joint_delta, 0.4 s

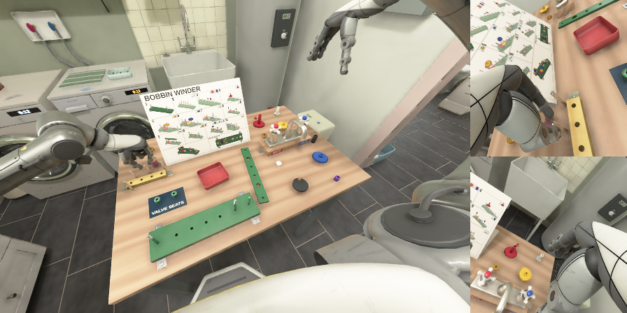R joints 47 91 -5 122 89 -94 45, 527 -422 362, 0 0 -100, 100 0 0, 104, tips 9 -10 133, 25 112 135, 7 113 135, -11 113 131. L joints 49 64 -45 122 82 -62 -3, 578 183 67, 0 0 -100, -41 91 0, 7, tips 16 -34 134, 17 -67 135, 7 -47 81, -11 -43 71. Torso joints 636. Base. Head -18 48. Camera 130 -25 513, 64 -20 -74, -30 -95 0

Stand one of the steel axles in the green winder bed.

L490495494497487507496501t500500500i500499500m500500500r500500500
